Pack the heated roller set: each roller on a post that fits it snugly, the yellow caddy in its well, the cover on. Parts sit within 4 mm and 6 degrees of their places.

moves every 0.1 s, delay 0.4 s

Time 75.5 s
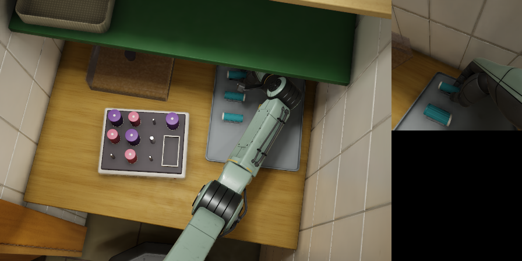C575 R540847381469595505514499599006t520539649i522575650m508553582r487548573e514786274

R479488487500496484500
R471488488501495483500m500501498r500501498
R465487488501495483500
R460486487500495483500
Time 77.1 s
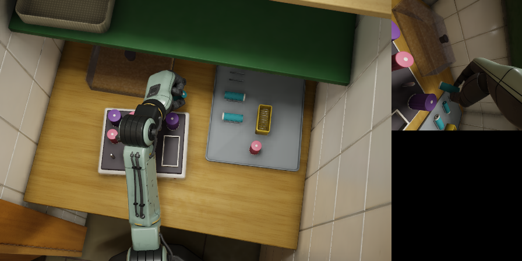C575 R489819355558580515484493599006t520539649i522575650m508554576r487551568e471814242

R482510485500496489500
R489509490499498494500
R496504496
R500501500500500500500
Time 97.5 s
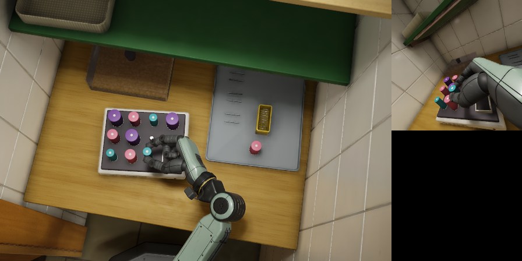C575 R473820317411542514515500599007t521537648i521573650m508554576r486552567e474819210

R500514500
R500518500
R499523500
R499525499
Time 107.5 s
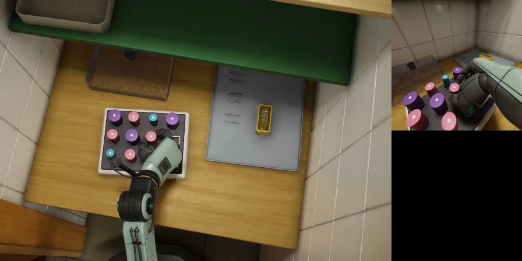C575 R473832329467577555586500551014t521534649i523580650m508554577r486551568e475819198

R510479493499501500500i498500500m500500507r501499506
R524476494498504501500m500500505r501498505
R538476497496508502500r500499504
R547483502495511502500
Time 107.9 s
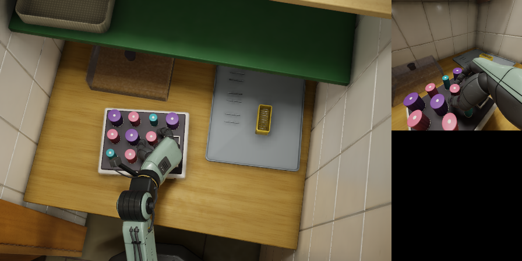C575 R474829329467577555586500551022t520527649i521586650m508552584r486550574e475819198

R550492506494512502500t499499500i499501500
R551498509494512502500t499495500i499504500r500500501
R551501510494513502500t500492500i500508500m500500501
R551503511494513502500t500493500i500507500
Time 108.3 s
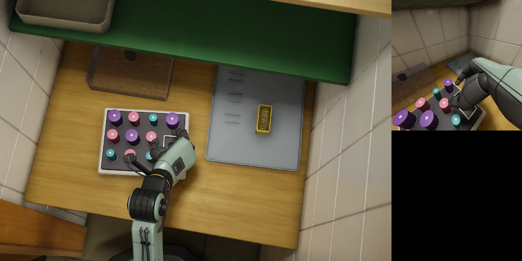C575 R489820327471578555591504542022t520528649i520585650m508552589r486549579e474819205

R551505512494513502500
R550507512494513502500
R550508513494513501500
R550510514494512501500
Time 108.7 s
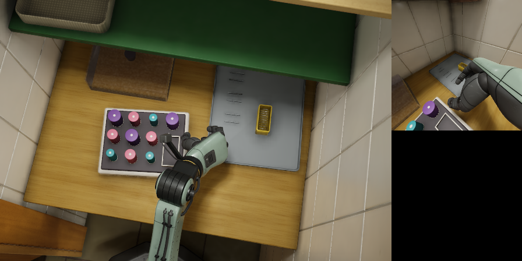C575 R511820331477582553596511524032t519521649i520592650m508552590r486549580e477819220

R549512514494512502500
R547515515495513502500
R543519516495512501500
R532523515496508500500
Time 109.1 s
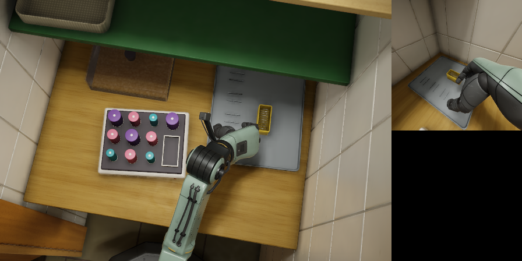C575 R534824336483586549599516505034t519520649i520593650m508552590r486549580e484816235

R520524513498505500500
R508516508
R502506502
hold
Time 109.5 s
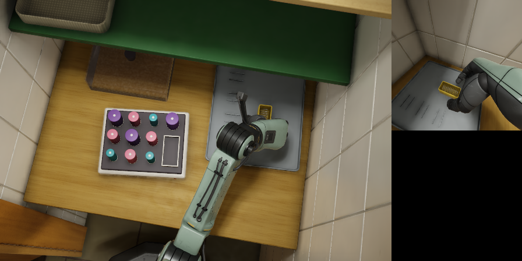C575 R552832342488589544597519488034t519520649i520593650m508552590r486549580e493811246

hold
hold
R499508503
R498516506
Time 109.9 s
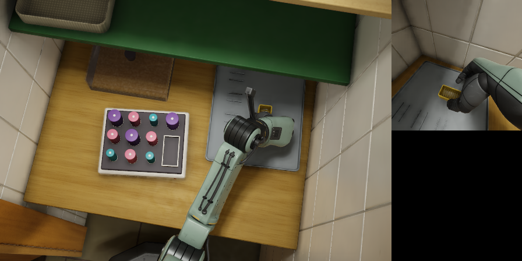C575 R555836344489589544597519486034t519520649i520593650m508552590r486549580e493811247

R498520507
R498519507t500503500i500498500
R499514504t500506500i500494500
R500507502t500506500
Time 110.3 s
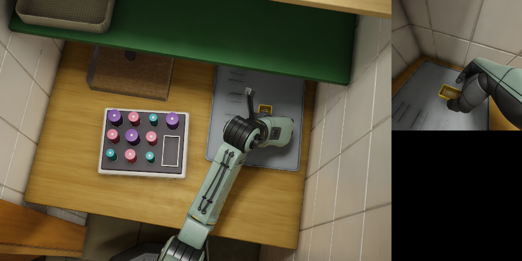C575 R554840345489589544597519486034t519520649i520593650m508552590r486549580e493811247

R500503501t500505500i500494500
Rt500504500i500494500
Rt500504500i500494500
Rt500504500i500494500
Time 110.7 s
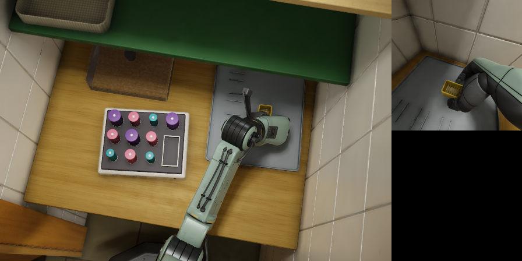C575 R554846347489589544597519486027t519524649i520589650m508552590r486549580e493811247

Rt500503499i500495499
Rt501510498i502489497m500500497r500500497
Rt502517496i503482495m500499496r500500496
R499498500t502519495i503482495
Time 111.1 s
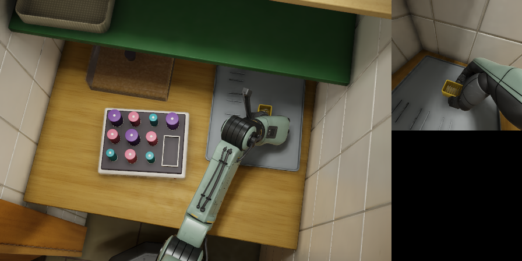C575 R554846347489589544597519486021t519527649i520584651m508552590r486549580e492811247

R495491498t501520495i502481495m500500496r500500497
R489483496m500500496r500500497
R476481491i503481495m500500496r500500497
R463482486500499500500m500500496r500501497
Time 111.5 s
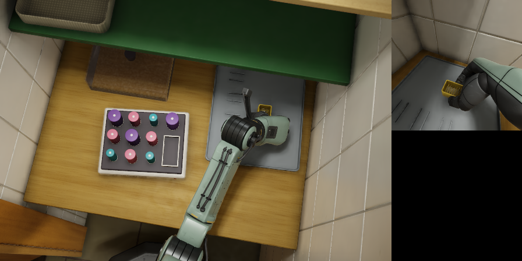C575 R554846347489589544597519486019t520529648i520582650m508551586r486549576e492811247

R456485484500498500500m500500496r500501497
R454487484
R454488484499498501500m500501497r500501497
R455489484499497501500
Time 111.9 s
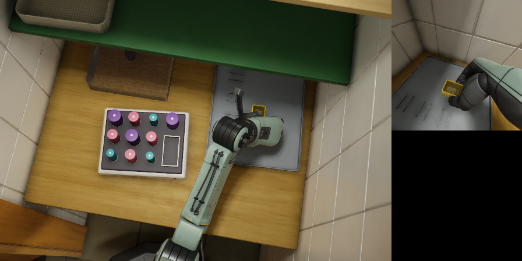C575 R544838344489589545597519486018t519529648i520582650m508552581r486549573e488813244

R455490484
R454490484500498500500t502518496m500502499r500501498
R453491484
R454492484500498501500
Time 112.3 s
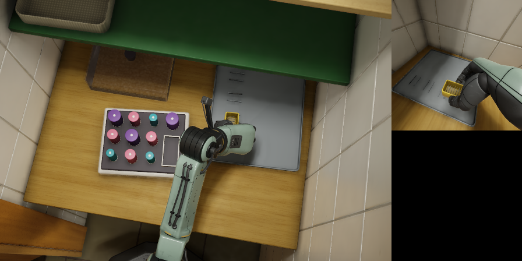C575 R524833337488589544598519489019t519529648i520582650m508553577r486551569e481816236

R454494484500497501500
R455497484
R463504487
R473509490499499501500
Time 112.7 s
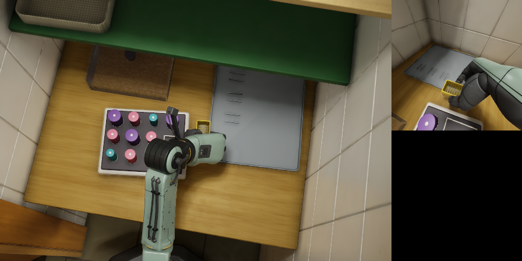C575 R503829330488589544598518491020t519529648i520582650m508554576r486551567e475818229

R485507495
R495503498
hold
R500500500
